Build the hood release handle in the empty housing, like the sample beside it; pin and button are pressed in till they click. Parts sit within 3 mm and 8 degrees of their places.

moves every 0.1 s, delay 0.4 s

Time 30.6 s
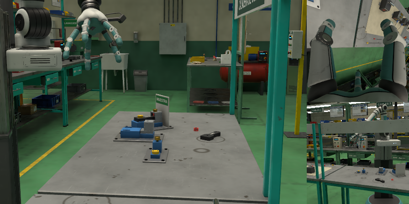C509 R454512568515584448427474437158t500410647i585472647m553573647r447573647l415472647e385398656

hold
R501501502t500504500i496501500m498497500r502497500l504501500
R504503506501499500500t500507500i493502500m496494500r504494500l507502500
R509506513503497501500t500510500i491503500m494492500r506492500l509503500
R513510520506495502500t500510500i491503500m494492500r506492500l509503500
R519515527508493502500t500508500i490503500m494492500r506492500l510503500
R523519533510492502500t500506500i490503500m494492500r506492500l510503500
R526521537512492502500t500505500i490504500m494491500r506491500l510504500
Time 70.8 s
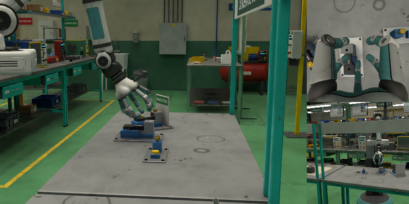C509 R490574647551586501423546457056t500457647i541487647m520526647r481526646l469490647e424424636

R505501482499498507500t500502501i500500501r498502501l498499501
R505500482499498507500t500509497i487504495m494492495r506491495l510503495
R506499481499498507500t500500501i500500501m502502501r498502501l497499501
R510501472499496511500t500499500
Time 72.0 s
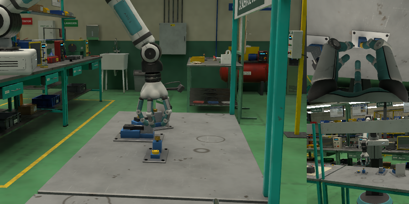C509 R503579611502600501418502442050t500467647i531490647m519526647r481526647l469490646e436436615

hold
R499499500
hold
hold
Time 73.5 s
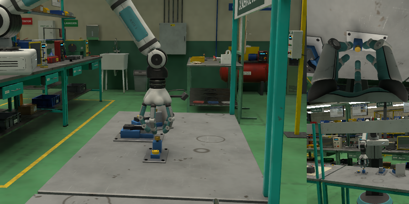C509 R503582610500600500419500441050t500467647i531490647m519526647r481526647l469490646e439440614

R499506500t500505500i495501500m497496500r503496500l504502500
Rt500505500i495501500m497496500r504495500l505502500
R499501499t500505500i495502500m497496500r504495500l505501500
Rt500505500i495502500m497496500r504495500l505501500
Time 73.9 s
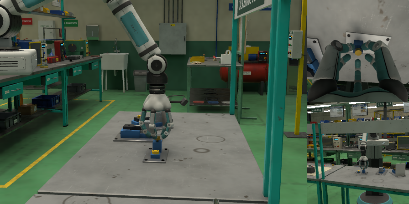C509 R503588610500600500419500441037t500474647i526492647m516522647r484522647l474491647e441444614

Rt500505500i495502500m497495500r504495500l505501500
Rt500505500i494502500m496495500r504495500l505502500
Rt500506500i494502500m496495500r504495500l505502500
R499499500t500501499i499500499m499499499r501499499l505502500
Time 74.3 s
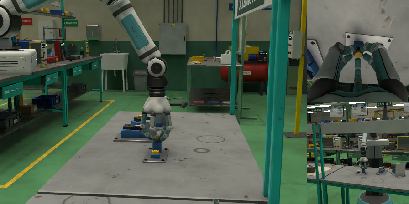C509 R503590610500600500419500441023t500481647i519494647m512517647r489516647l480493647e442445614

Rt500500499l505502500
R499499500t500508496i490503495m494491495r507490494l507502496
R500494500t500518490i476508486m485480486r515479485l519506486
R499489500t500522487i471510481m482475481r518475480l525508481
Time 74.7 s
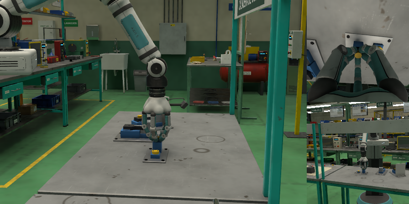C509 R503589610500600500419500441017t500484648i516495648m510514648r490513649l484495647e441445614

R499480499i472509481
R499473500m484477481r518477481l524508483
R499469501
R498468504t500522486i471509479m483475479r519476479l525508481
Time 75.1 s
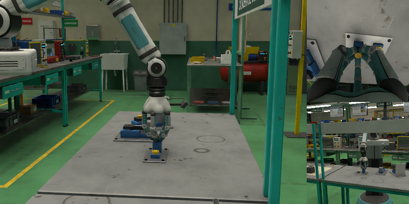C509 R503588611500600500419500441014t500485647i515495647m509513647r491512647l486495646e441444614

R497468512t500524484i468510476m481473476r521473475l528509478
R496471521t500526483i466510473m479470473r522471472l531510475
R495477530500499501500t500527481i464511471m479469471r523470470l532510473
R493484538
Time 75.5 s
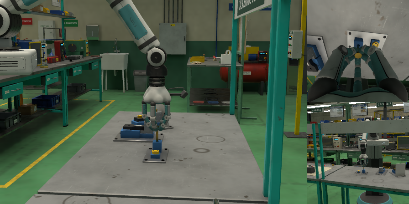C509 R503577611501600500419500441014t500486647i515496647m509513647r491512647l486496646e435435615

R492490543500499500500t500522486i470509478m483474478r519475478l526508480
R492494547t500520488i473508481m484477481r518478481l523508483
R491498548501499500500
R491501547
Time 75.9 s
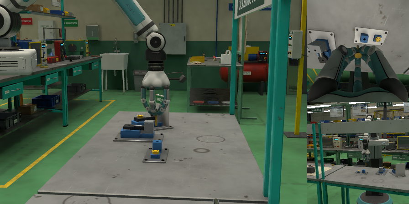C509 R501565622500600500420500440013t500486647i514496647m509512647r491511647l487496646e430428622

R492503543500499500500
R493506538500499500500
R495509529
R496511520501499500500
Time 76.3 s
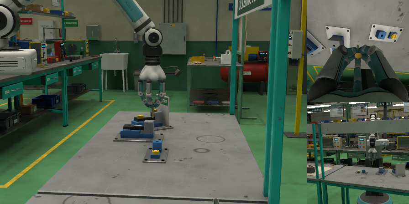C509 R498564643500600500421500439013t500486647i515496647m509512647r491512647l487496646e428427632

R498510510
R499507502
R499503499
hold
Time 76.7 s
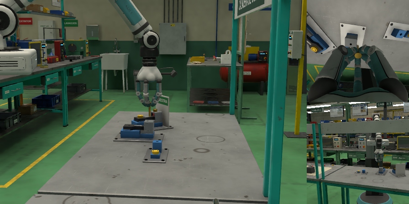C509 R495568659500600499422500438013t500486647i515496647m509512647r491512647l487496646e429430639

hold
Ri472507481m485476481
hold
hold
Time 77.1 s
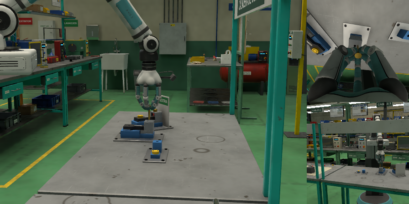C509 R495570660500600500422500438013t500486647i515496647m509512647r491512647l487496646e430431640

hold
hold
R500499498
hold
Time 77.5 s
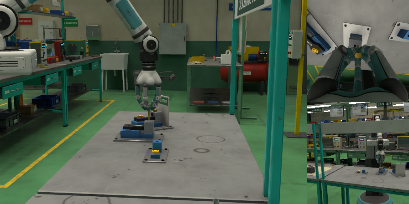C509 R495570660500600500422500438013t500485647i515495647m509512647r492512647l487496646e430431640

R499499498
hold
Rr518478482l524507483
hold
R497499503499500500500
R496501506
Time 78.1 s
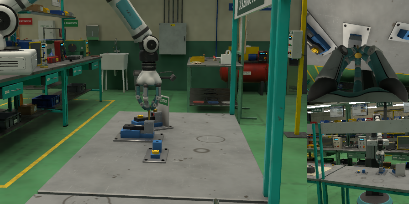C509 R495570660500600500422500438013t500485647i515495647m509512647r492512647l487496646e430431640

R496504507499500500500
R496506505499500500500
R497507502
R499508499
R500510499
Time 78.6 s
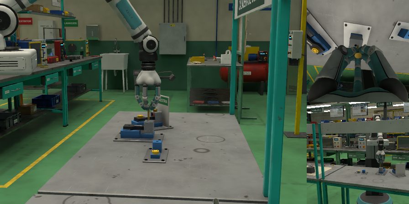C509 R494571662500600499422499438013t500485647i515495647m509512647r492512648l487495646e430432642

R499513499
R499513499
R498512498t501522487i470508479m483475480r519477480l525507482
R498511498t501524484i467509475m482472476r521474476l528508478
